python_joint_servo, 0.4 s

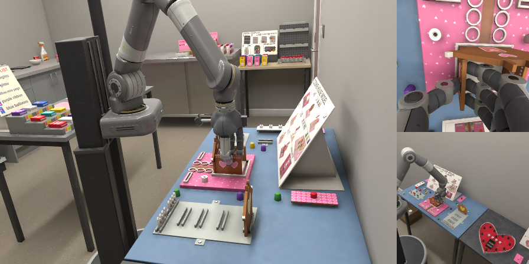R joints 31 25 -8 116 0 50 -138, 438 -268 82, 2 10 -99, 24 96 11, 2, tips 0 -15 175, 30 10 178, 0 11 178, -30 11 178. Torso joints 756. Base. Camera 410 -1261 546, -6 94 -34, 100 4 -9
arm.servo_j([0.549, 0.431, -0.145, 2.030, 0.002, 0.870, -2.410])
arm.gripper.move(0.002)
arm.move_thumb(0.000, -0.015, 0.175)
arm.move_index(0.030, 0.010, 0.178)
arm.move_middle(0.000, 0.011, 0.178)
arm.move_ring(-0.030, 0.011, 0.178)
torso.move(0.756)
base.move(0.000, 0.000, 0.000)

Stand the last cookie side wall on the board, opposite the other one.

arm.servo_j([0.555, 0.443, -0.142, 2.038, 0.015, 0.847, -2.412])
arm.gripper.move(0.000)
arm.move_thumb(0.000, -0.002, 0.170)
arm.move_index(0.030, 0.004, 0.175)
arm.move_middle(0.000, 0.004, 0.176)
arm.move_ring(-0.030, 0.004, 0.175)
